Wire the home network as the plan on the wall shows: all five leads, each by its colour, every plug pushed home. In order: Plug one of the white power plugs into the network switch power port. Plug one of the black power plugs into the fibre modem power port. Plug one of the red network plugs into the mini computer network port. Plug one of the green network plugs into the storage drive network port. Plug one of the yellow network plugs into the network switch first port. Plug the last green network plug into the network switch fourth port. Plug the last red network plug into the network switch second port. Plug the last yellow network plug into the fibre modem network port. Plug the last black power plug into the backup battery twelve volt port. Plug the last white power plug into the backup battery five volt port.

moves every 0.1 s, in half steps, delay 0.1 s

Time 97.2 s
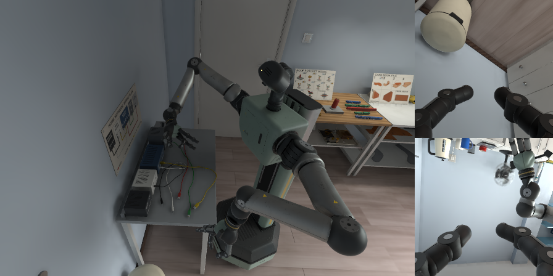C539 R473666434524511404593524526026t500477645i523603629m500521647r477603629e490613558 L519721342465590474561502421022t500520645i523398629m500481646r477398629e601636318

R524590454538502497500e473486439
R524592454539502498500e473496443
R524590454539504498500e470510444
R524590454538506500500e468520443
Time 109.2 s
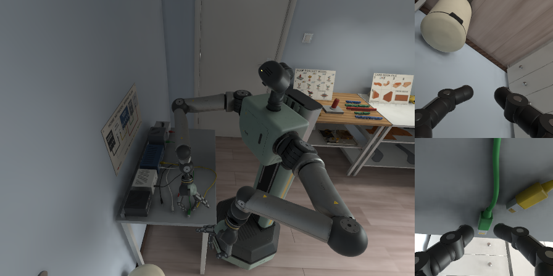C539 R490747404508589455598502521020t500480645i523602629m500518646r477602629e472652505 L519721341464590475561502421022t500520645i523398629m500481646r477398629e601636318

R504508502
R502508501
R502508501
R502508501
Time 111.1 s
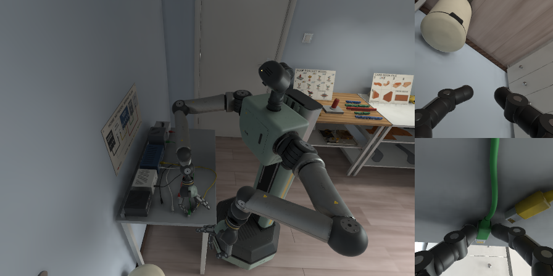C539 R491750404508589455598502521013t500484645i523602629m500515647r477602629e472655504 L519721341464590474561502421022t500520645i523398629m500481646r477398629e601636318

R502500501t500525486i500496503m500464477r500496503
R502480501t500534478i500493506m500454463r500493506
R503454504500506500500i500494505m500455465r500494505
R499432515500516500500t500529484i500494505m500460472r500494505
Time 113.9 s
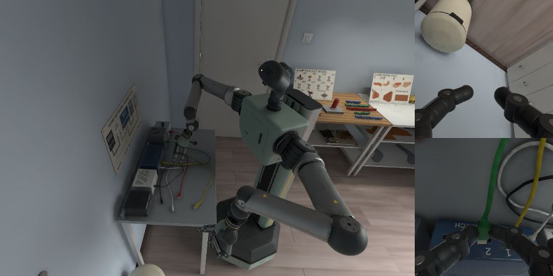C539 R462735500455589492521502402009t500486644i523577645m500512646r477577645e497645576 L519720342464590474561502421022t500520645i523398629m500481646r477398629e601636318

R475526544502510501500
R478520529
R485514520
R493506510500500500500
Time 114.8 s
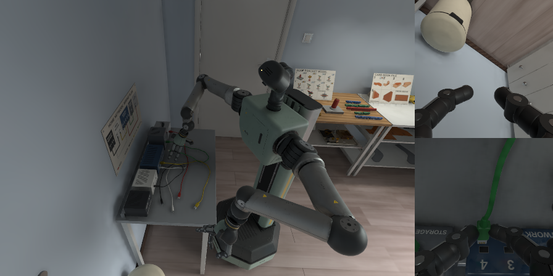C539 R455742511454589497512502401009t500486644i523577645m500512646r477577645e503647581 L519721342464590474561502421022t500520645i523398629m500481646r477398629e601636318

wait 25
R496498500498500499500
R487498498
R485498499497500501500
R485498499496500500500
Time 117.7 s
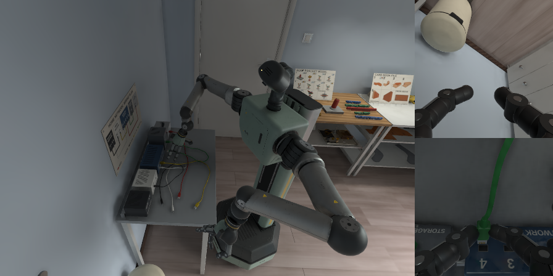C539 R453742510455589496512501401009t500486644i523577645m500512646r477577645e503647581 L519721342464590474561502421022t500520645i523398629m500481646r477398629e601636318

R487498500496500500500
R485498499
R484500501497500501500
R485498499
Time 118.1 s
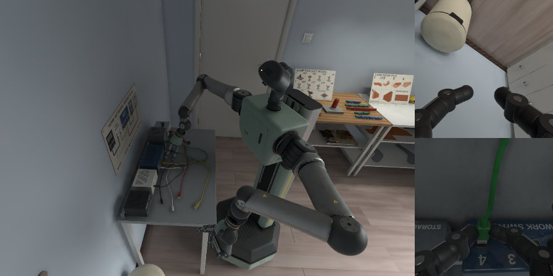C539 R450742510455589494511499401009t500486644i523577645m500512646r477577645e503647581 L519720342464590474561502421022t500520645i523398629m500481646r477398629e601636318

R487498500
R487498503
hold
R497498501t500518492m500474486r500501500
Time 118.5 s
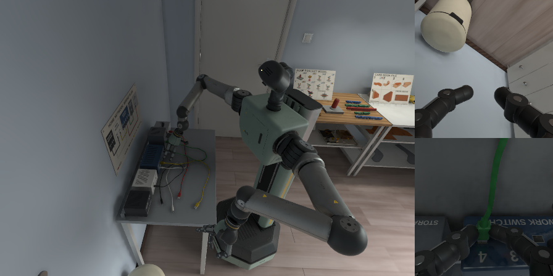C539 R447742510455589493511498401009t500486644i523577645m500512646r477577645e503647581 L519721342464590474561502421022t500520645i523398629m500481646r477398629e601636318

Rt500521489i500501500m500469482
Rt500524487m500465478
Rt500527485m500461474
Rt500530482m500457468
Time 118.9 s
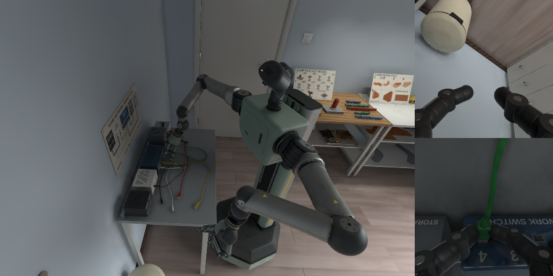C539 R447742510455589493512498401008t500487644i523578645m500512646r477578645e503647581 L519721342464590474561502421022t500520645i523398629m500481646r477398629e601636318

R498498499t500532480m500454464
R491498500
R484498501
R479498501
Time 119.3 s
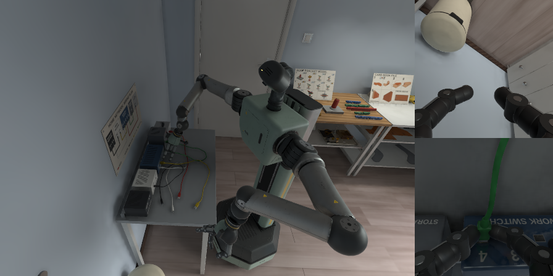C539 R446742510455589493512498401007t500487643i523578645m500512646r477578645e502647581 L519720342464590474561502421022t500520645i523398629m500481646r477398629e601636318

R477496502
R470496501e488494489
R468498501e487490486
R472498501e489494495
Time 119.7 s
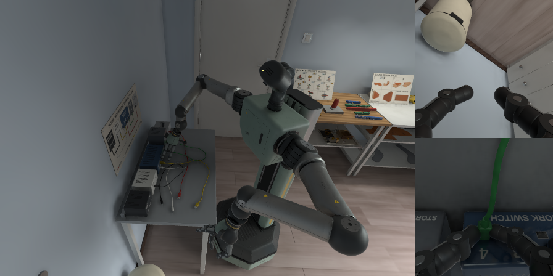C539 R444742510456589493512498401007t500488643i523578645m500512646r477579645e501647580 L520720342464590474561502421022t500520645i523398629m500481646r477398629e601636318

Re494498495
hold
hold
R484496501
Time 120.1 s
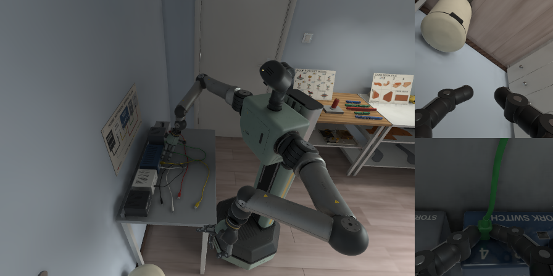C539 R444742510456590493512498401007t500488643i523578645m500513646r477579645e501646579 L520720342464590474561502421022t500520645i523398629m500481646r477398629e601636318

R491498500t500524487m500462476
R496498500499502502500t500509496m500485494
R499498502t500499500m500499500
Rm500501500
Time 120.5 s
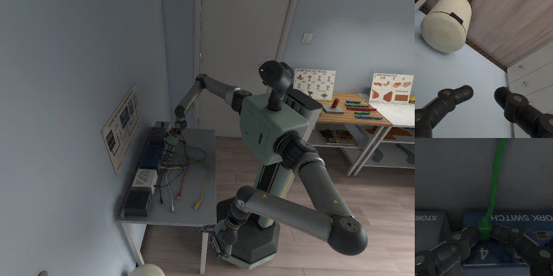C539 R444742510456589493512498401009t500487643i523578645m500513646r477579645e501646580 L519721342465590474561502421022t500520645i523398629m500481646r477398629e601636318

R500496500
R512482499500500500500t500499500
R526468498500496500500t500498500m500501500
R543458486501488498500t500497500m500502500
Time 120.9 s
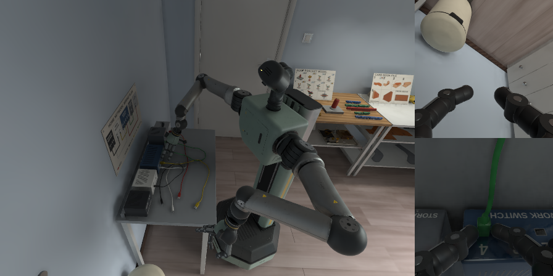C539 R445740510456589493512498401012t500485643i523578645m500515646r477579645e502646580 L519721342465590474561502421022t500520645i523398629m500481646r477398629e601636318

R549456471500480500500t500496501i500512494m500504500r500512494
R544466450500472500500t500496501i500516491r500514492
R536480438500468500500i500517489r500514492
R529490431500464500500t500496501i500513490m500503500r500510493
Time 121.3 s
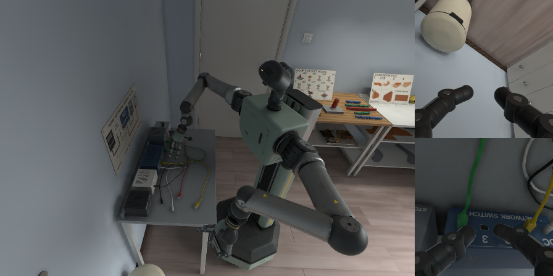C539 R455732503457589485529498404019t500482644i523590639m500518646r477589639e505645583 L519720342464590474561502421022t500520645i523398629m500481646r477398629e601636318

R526496432502464501500i500509493r500510492
R521496437502464501500i500506495r500508494
R519496438500464500500t500498500
R518498439499464502500r500503497e475494474
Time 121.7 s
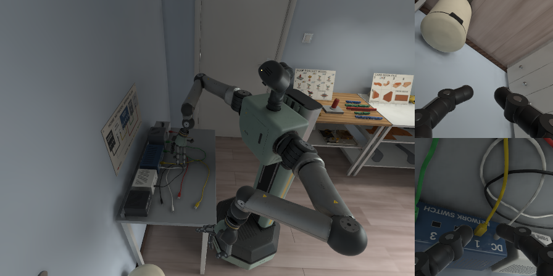C539 R460731489462589475553499415024t500479645i523601630m500521646r477601631e499644578 L519721342465590474561502421022t500520645i523398629m500481646r477398629e601636318

R517502441499462502500
R514502442500464500500r500503497
R512502441500464500500
R512500441499464502500
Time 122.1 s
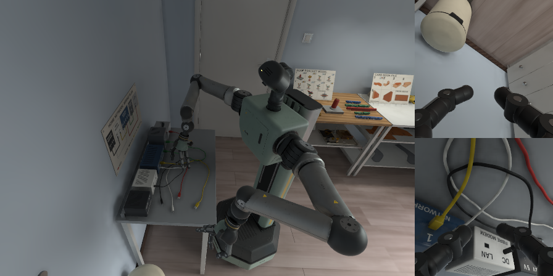C539 R464732476470589466574500433025t500478645i523602629m500521646r477600632e493644572 L519720342464590474561502421022t500520645i523398629m500481646r477398629e601636318

R514500442499464502500
R514500442500464500500
R512502441500464500500e468496457
R512502441500464500500e467494454
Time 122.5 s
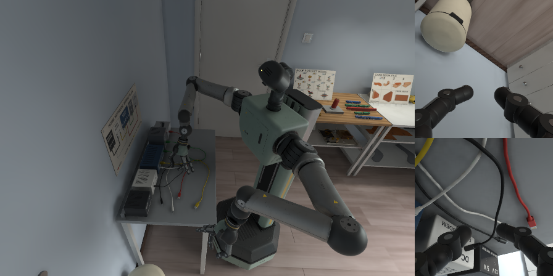C539 R467732463480589459590500455026t500478645i523602629m500521646r477601631e487644564 L519721342464590474561502421022t500520645i523398629m500481646r477398629e601636318

R513502439499464502500e468496452
R514502438499464502500
R515502436500464500500
R514502433500466500500
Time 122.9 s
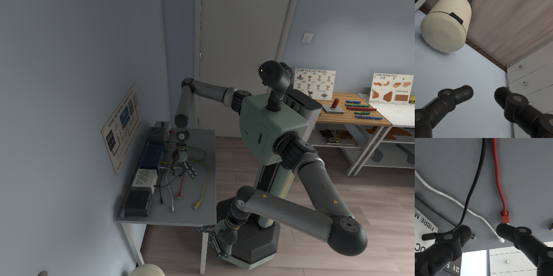C539 R471733449491589455598501481026t500478645i523602629m500521646r477601631e481643554 L519721342464590474561502421022t500520645i523398629m500481646r477398629e601636318

R515506431499466502500
R514516433501466503500
R512526441501468503500
R508536462500478500500
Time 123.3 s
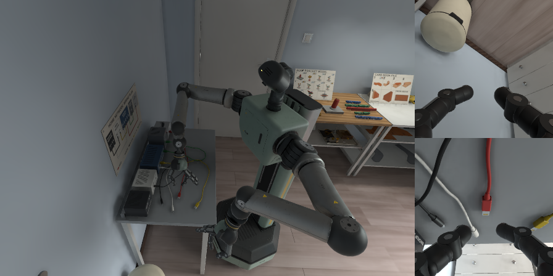C539 R474736434502589455600502507026t500478645i523602629m500521646r477601631e475644540 L519721342465590474561502421022t500520645i523398629m500481646r477398629e601636318

R506542485500486500500e492516471
R503536499
R501526503
R501514503
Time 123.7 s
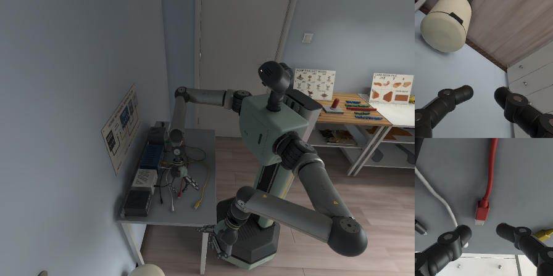C539 R475744431506589455599502516026t500478645i523602629m500521646r477601631e473648532 L519721341464590474561502421022t500520645i523398629m500481646r477398629e601636318

hold
hold
hold
R501506503r500502498
R501514503498498499500t500507498i500498501m500489497r500501499
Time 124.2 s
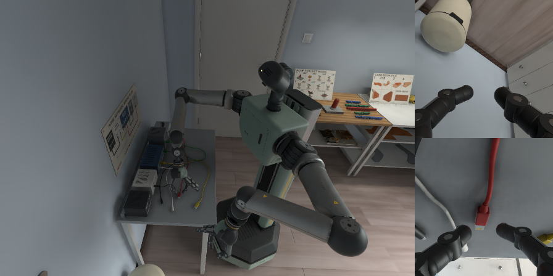C539 R475746431505589455599502516026t500478645i523602629m500521646r477601631e473649532 L519721341464590474561502421022t500520645i523398629m500481646r477398629e601636318

R501516503t500501500i500501500m500499500r500502498
R501516503t500505499i500501500m500493498r500502498
R502514501t500499501i500502499m500503502r500504496
R502510501
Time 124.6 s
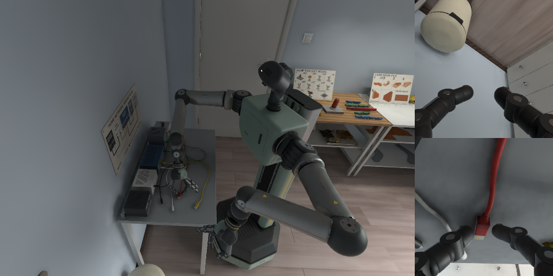C539 R475749431507589455599501517016t500481644i523603629m500515645r477600632e473651532 L519721342464590474561502421022t500520645i523398629m500481646r477398629e601636318

R502506501r500504496
hold
Rm500502500
Rm500503500
Rt500501500m500500501r500503497
Rt500504501m500497501
hold
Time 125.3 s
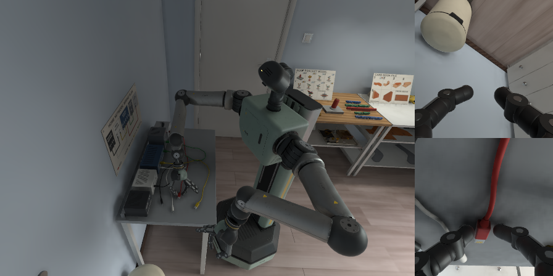C539 R475750431506589454599502517019t500481645i523603629m500518646r477600632e473652531 L519721342464590474561502421022t500520645i523398629m500481646r477398629e601636318

Rt500505500m500495500
Rt500506500m500495500
Rt500506500m500494500
Rt500508497i500499500m500489496r500503497
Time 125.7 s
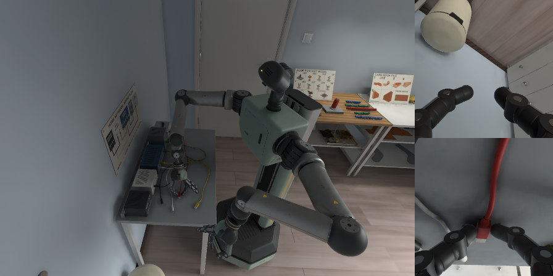C539 R475750431506589454599502517013t500484645i523603629m500514647r477599632e473652531 L519721342464590474561502421022t500520645i523398629m500481646r477398629e601636318

Rt500520489i500497503m500470483r500500499
R504500502t500532480i500494505m500456467r500497502
R504480502498504499500t500534478i500494505m500453462r500495504
R504456502498510499500t500531481i500492506m500455466r500496503
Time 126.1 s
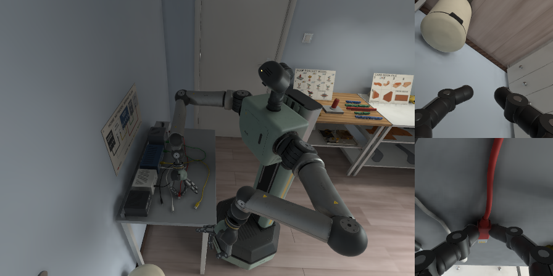C539 R475750431506589454599502517008t500487644i523601631m500512646r477596635e473652531 L519721341464590474561502421022t500520645i523398629m500481646r477398629e601636318

R502438505500520500500t500526486i500493505m500461474r500496503
R503432513500530500500t500520490i500494504m500467481r500495503
R501440525500536500500t500515493m500474487e508470529 Le496502500
R498456539500538500500t500517492i500501499m500472485r500499500e510472532
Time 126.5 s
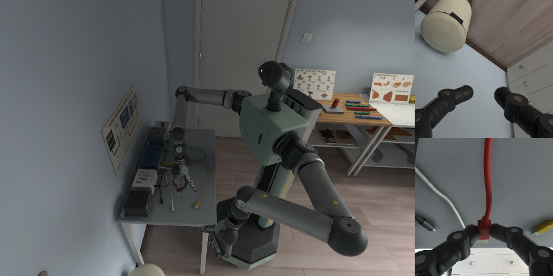C539 R475739432500589454600502502008t500487644i523587641m500512646r477589640e474647536 L519721342464590474561502421022t500520645i523398629m500481646r477398629e601636318

R497472550500538500500t500521490m500467481r500498501
R496484556500538500500t500516493m500474487r500496502
R495492554500536500500t500519491m500470483r500495502
R493496553500536500500t500516493m500474487r500496502
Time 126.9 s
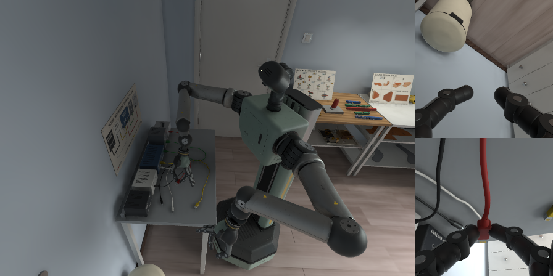C539 R474732442486589456597502474008t500486644i523583644m500512646r477585642e477643545 L519721342464590475561502421022t500520645i523398629m500481646r477398629e601636318

R493498553500538500500i500505497r500496502
R493500553500538500500t500518492m500472485r500496502
R491500552500536500500i500505497r500497501
R492500550500536500500t500521489m500467480
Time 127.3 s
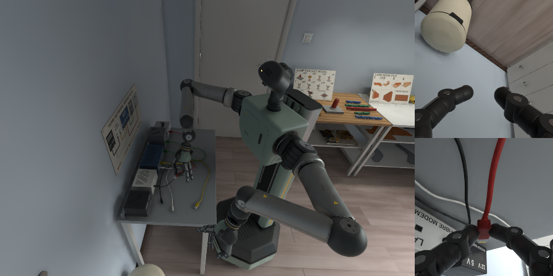C539 R471732453475589461585501448008t500486645i523585643m500512646r477580645e480644552 L519721342464590474561502421022t500520645i523398629m500481646r477398629e601636318

R492500550500536500500t500525487m500463476r500499500e504490513
R491502552500538500500t500521490m500467481r500499500e503490511
R492502550500538500500t500524487m500463476e504500509
R491502552500538500500t500521490m500467481e504502509
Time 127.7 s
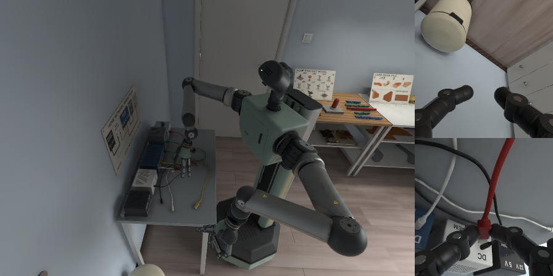C539 R468732464465588469568501427008t500487644i523588641m500512646r477577645e482642556 L519720342464590474561502421022t500520645i523398629m500481646r477398629e601636318

R489502553502536501500t500520490m500468481r500499500e502500505
R486504554503536499500t500521490m500467481e501498503
R486508554500536500500t500520490m500468481e504496506
R483510554500536500500t500518492m500472485e507502508
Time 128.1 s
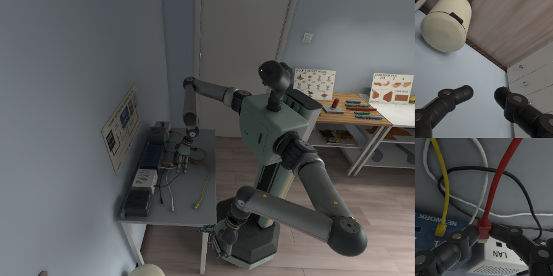C539 R465733475458589480545501411008t500487644i523588641m500512646r477576645e483643558 L519720342464590474561502421022t500520645i523398629m500481646r477398629e601636318

R476516555500538500500r500501500e504506506
R471522552500536500500t500517492m500473485
R468526544502526501500t500518492m500472485
R467528533502514501500t500517492
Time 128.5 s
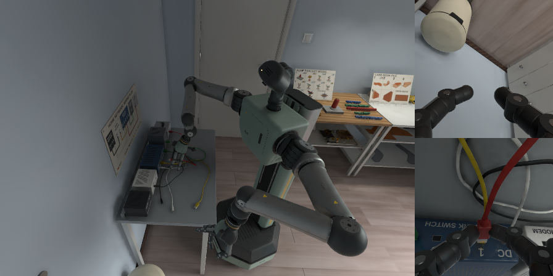C539 R459737486455589492519501402008t500486645i523588641m500512646r477577645e485644560 L519720342464590474561502421022t500520645i523398629m500481646r477398629e601636318

R474524520t500516493m500474487
R482516513
R492506507500500500500
hold
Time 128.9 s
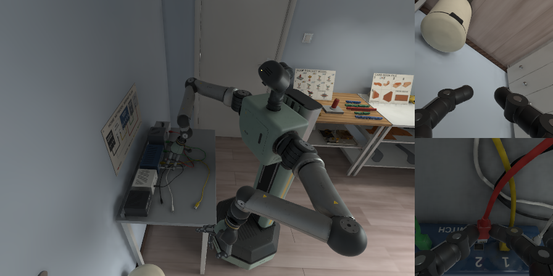C539 R453742491454589496513502401008t500486645i523588641m500512646r477577645e486646563 L519721342464590474561502421022t500520645i523398629m500481646r477398629e601636318

hold
hold
hold
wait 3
R495498502497500501500
